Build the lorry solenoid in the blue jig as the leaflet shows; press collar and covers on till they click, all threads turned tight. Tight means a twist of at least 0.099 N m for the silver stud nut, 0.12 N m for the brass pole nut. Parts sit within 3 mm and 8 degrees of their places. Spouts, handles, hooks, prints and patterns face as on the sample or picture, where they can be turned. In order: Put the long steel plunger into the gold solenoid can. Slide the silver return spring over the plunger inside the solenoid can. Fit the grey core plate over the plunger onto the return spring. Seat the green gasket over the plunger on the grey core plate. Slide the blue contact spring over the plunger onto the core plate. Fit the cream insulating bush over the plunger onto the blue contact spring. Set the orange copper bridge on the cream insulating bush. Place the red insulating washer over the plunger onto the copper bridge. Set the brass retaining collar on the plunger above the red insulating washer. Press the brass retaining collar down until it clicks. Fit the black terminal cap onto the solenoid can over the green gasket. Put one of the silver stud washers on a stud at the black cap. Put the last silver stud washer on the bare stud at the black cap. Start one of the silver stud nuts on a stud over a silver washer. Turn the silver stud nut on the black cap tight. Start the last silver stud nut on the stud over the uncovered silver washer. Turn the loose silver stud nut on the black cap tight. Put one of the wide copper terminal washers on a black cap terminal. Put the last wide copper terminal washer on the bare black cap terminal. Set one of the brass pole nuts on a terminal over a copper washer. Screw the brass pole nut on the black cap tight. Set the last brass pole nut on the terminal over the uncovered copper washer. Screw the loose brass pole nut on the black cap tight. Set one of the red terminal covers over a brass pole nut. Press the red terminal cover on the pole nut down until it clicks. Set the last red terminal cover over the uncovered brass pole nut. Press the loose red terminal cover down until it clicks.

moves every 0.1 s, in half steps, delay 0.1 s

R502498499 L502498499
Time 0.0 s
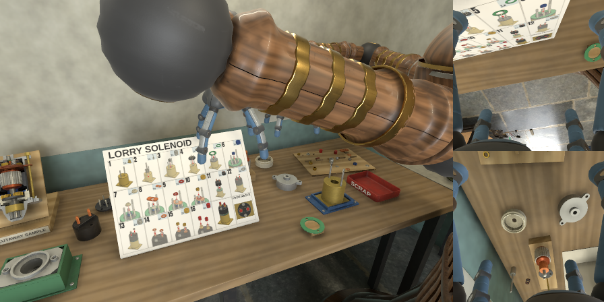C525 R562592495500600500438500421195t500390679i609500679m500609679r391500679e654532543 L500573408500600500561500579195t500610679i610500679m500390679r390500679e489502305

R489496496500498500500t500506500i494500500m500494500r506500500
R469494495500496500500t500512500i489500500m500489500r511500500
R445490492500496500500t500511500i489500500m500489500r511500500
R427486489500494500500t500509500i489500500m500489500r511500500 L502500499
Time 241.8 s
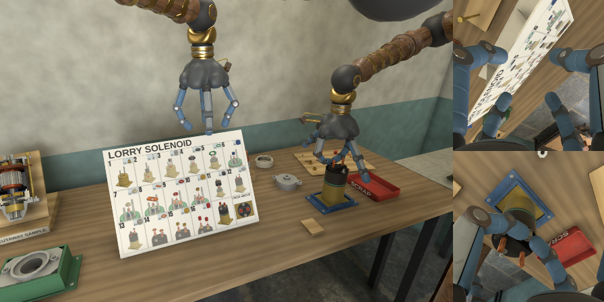C525 R586608441502600500597498523008t500488662i638500665m500515663r361500664e676510483 L484564424500600500599500516083t500551679i552500679m500449678r448500679e441471331

R502498499501590484500t500504498i497500502m500492495r504500503
R503498497501550490500t500501500i503500498m500498499r497500498
R503500497501506498500t500499500i506500496m500501500r494500496
R503500497501470504500t500498500
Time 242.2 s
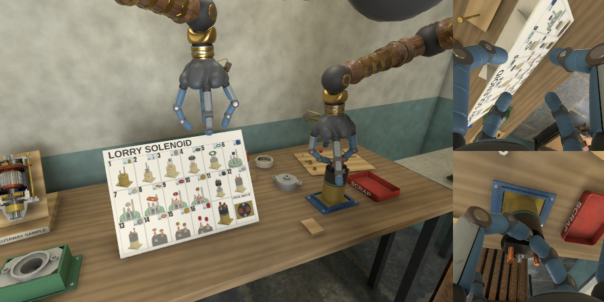C525 R587608441509600498598491483009t500487662i638500665m501516663r361500664e674514482 L484564424500600500599500516083t500551679i552500679m500449678r448500679e441471331

R503500497501446511500t500497499m500502499
R502500499498424514500t500497500m500503500
R504500499495410517500t500498500
R504498501493410517500m500502500e534468504
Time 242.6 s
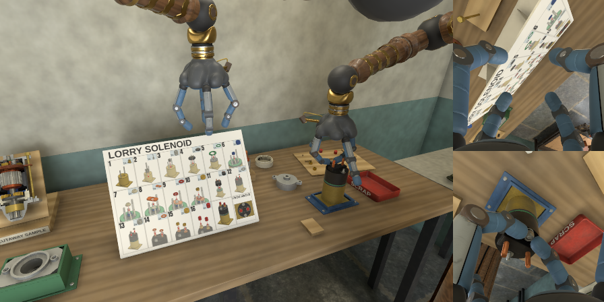C525 R586609441500600499593500536015t500484662i638500664m501519663r361500664e677507484 L484563423500600500599500516083t500551679i552500679m500449678r448500679e441471331

R504498499492416514500t500499500i502500498m499500500r498500498
R502498499490430512500t500498501i505500496r495500496
R502498501494460507500
Rr492500493
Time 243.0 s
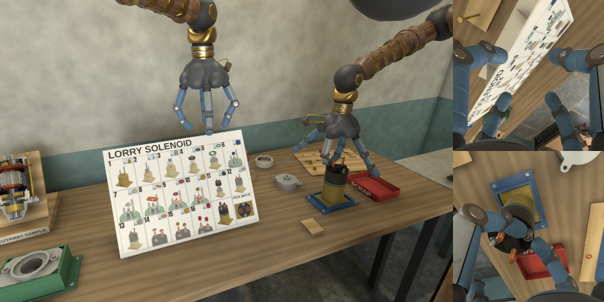C525 R586608441494600492564510576017t500482663i640500663m500519663r359500662e681502484 L484563424500600500599500516083t500551679i552500679m500449678r448500679e441471331

Ri505500496r495500496
R502500499i504500496r496500496
Rr498500498
hold
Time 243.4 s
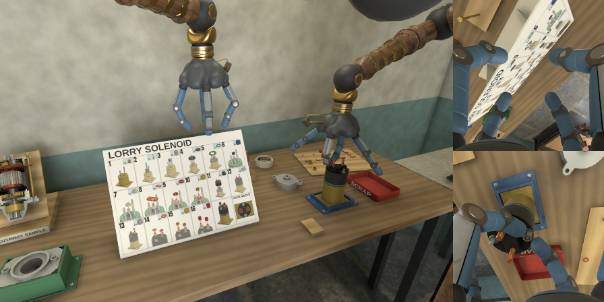C525 R586608441494599492564510576017t500482663i645500659m500519663r355500658e681502484 L484564424500600500599500516083t500551679i552500679m500449678r448500679e441471331

hold
R504500499
hold
hold
Rt500501500m500499500
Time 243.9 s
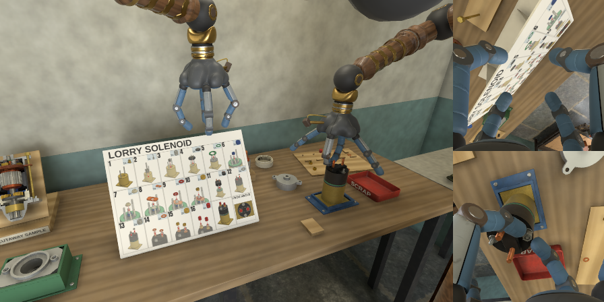C525 R587609441494599492564510576017t500482663i646500658m500519663r354500657e681502484 L484563424500600500599500516083t500551679i552500679m500449678r448500679e441471331

R502498499499502502500t500505500m500495500
R502498499499504502500
R502498499502510501500t500505500m500495500
R502500499503526497500t500501499m500499499
R502500499506544493500t500503497i498500502m500495496r502500502
